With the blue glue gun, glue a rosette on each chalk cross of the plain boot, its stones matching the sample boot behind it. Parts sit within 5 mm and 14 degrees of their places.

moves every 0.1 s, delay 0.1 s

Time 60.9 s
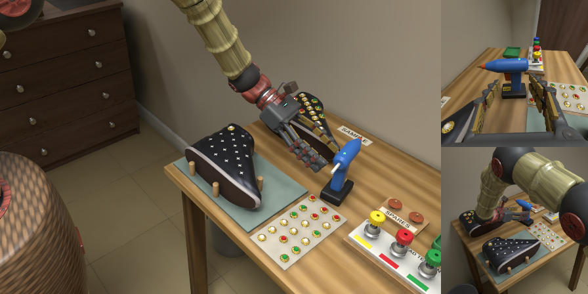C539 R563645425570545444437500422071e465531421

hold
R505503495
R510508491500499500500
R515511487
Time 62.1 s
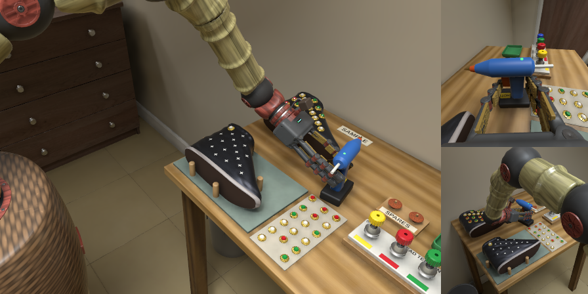C539 R572652418570546445438500421048e471537416

hold
R499490499499500501500
R497480499497500502496
R491464501494499504500
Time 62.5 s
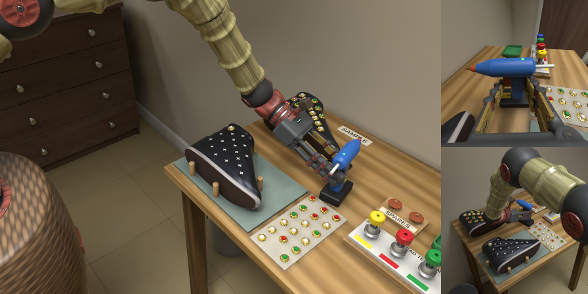C539 R572650418570546445439498421047e470534416

R483455503490497507500
R473456506485496510500
R465464508481496513500
R459475510479495515500
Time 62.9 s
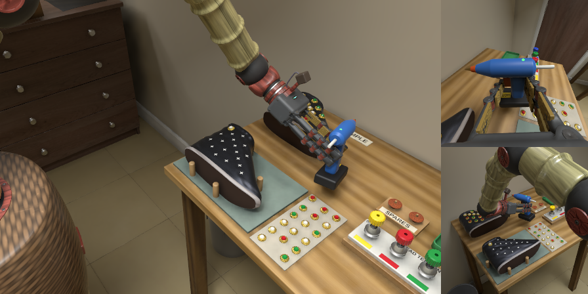C539 R563634420567544440444476420046e463521418

R456483511477495516500
R455485510477495516500
R455486510477495517500
R454486510477495517500
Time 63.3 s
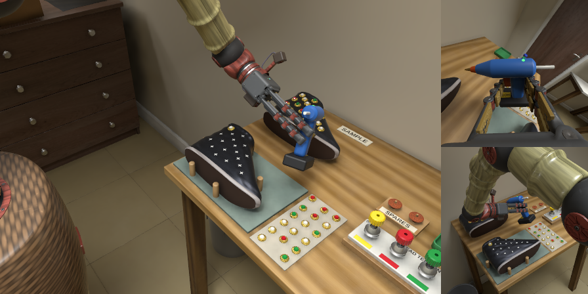C539 R544626425562539432461440431046e454517425

R452488511477495517500
R448491512477494517500
R445495513477494516500
R447499512480496514500
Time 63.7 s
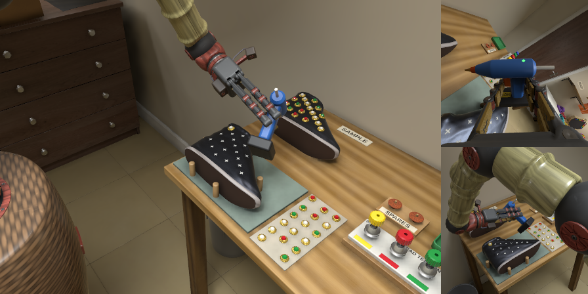C539 R523623431559530425486413454046e443517433

R454503510484497511500
R467504506489498508500
R479503503493499505500
R490502501
